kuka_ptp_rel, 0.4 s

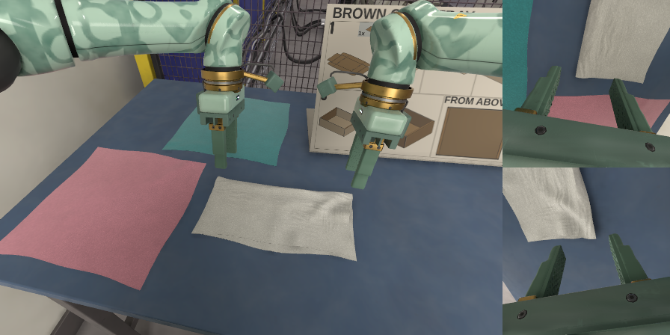R joints 130 16 -115 71 -85 106 -78, 595 -99 65, -27 5 -96, 96 2 -27, 52. L joints 128 23 -110 74 -94 111 -80, 594 138 66, -28 -5 -96, -96 1 28, 58. Torso joints 124. Base. Head 12 44. Camera 256 17 375, 70 15 -70, 21 -98 0

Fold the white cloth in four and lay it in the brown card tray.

R: PTP_REL {A1 3.08, A2 1.43, A3 -0.18, A4 3.87, A5 0.91, A6 -3.01, A7 12.60}
R: GRIP(59.3)
L: PTP_REL {A1 2.86, A2 3.96, A3 2.06, A4 9.81, A5 -1.83, A6 -4.08, A7 -0.76}
L: GRIP(59.8)
